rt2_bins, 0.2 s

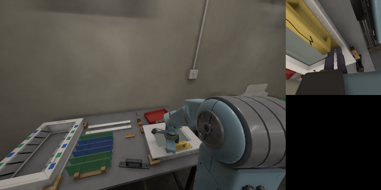R 372 -62 64, 1 0 -100, -92 40 -1, 7. Camera 30 164 557, 90 -20 -40, -22 -98 0

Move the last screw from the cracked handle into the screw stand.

0 128 130 128 127 129 204 254
